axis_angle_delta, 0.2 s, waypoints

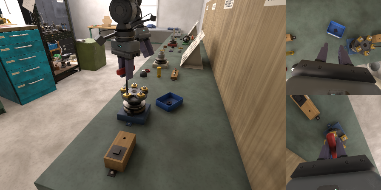R 325 58 215, 0 0 -100, -91 42 0, 22. L 350 295 237, 48 -15 -87, -31 -95 0, 36. Base. Camera 526 -423 424, -24 84 -50, 96 28 1

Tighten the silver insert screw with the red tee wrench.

right position: 0.0 0.0 -0.1; rotation: 0.00 0.00 1.00 1.0; gripper: 0.0
left position: 0.0 0.0 0.0
base: 0.0 0.0 0.0
